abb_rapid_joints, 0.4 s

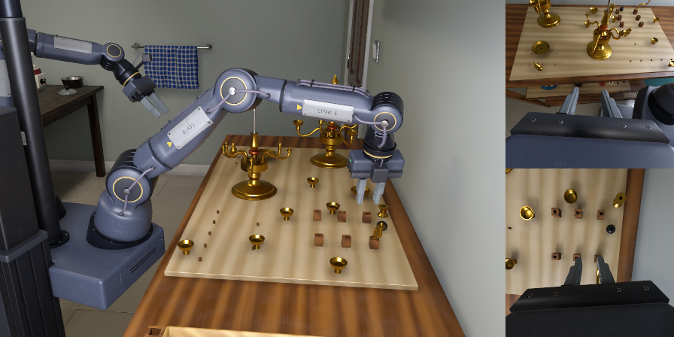R joints 69 31 -22 46 24 90 -109, 203 -742 136, 23 10 -97, 39 -92 0, 28. L joints -3 22 33 98 7 47 124, 418 -68 229, 7 -68 -73, -99 -10 0, 42. Torso joints 503. Base. Camera -794 -830 581, 87 33 -36, 35 -94 0
T_ROB_R: MoveAbsJ [68.7,31.0,-22.4,45.7,24.1,89.8,-108.8], vmax, fine, tool0;
T_ROB_R: g_MoveTo 28.4;
T_ROB_L: MoveAbsJ [-3.2,21.9,33.0,98.3,6.8,47.0,123.7], vmax, fine, tool0;
T_ROB_L: g_MoveTo 42.3;
Set_torso [503.0];
Set_base [0.0,0.0,0.0];

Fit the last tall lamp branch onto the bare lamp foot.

T_ROB_R: MoveAbsJ [72.7,35.9,-22.5,42.4,27.3,86.8,-104.4], vmax, fine, tool0;
T_ROB_L: MoveAbsJ [-3.1,21.9,33.0,98.3,6.8,47.0,123.7], vmax, fine, tool0;
